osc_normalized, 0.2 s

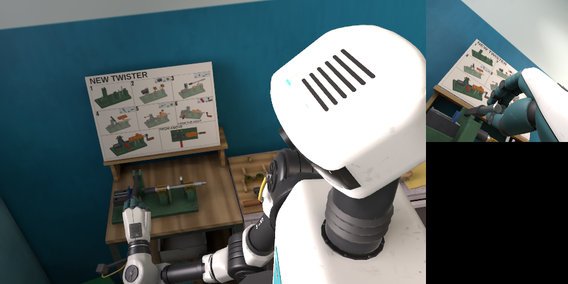R 441 -490 123, 16 -95 -28, 5 -28 96, 3, tips 16 36 125, 25 58 125, 6 50 122, -10 43 56, -22 41 51. Base. Camera 120 272 911, 7 -81 -59, -100 -3 -7

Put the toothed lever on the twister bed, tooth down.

[0.002, 0.000, -0.005, 0.000, 0.000, 0.000, 1.00, 0.000, 0.000, 0.000, 0.000, 0.000, 0.000, 0.000, 0.000, 0.000, 0.000, 0.000, 0.000, 0.000, 0.000, 0.000, 0.000, 0.000, 0.000]
